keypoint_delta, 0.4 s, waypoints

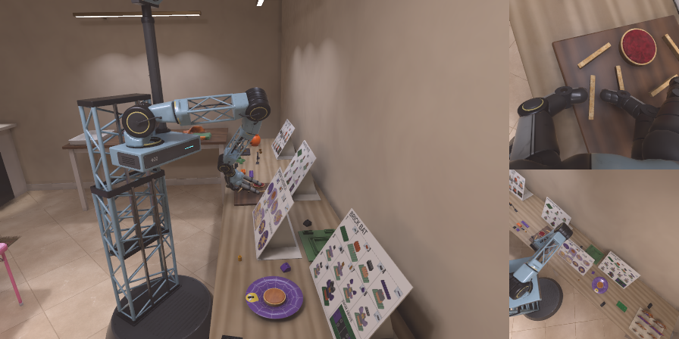R -101 767 1740, 28 81 51, 94 -12 -33, 19, tips 0 -22 157, 30 125 157, 0 20 160, -30 125 157. Base. Camera 792, -1 34 94, 100 2 0

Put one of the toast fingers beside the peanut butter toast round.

R500501500510498496492500503t500505501i500501500m500495500r500501500 B500500500
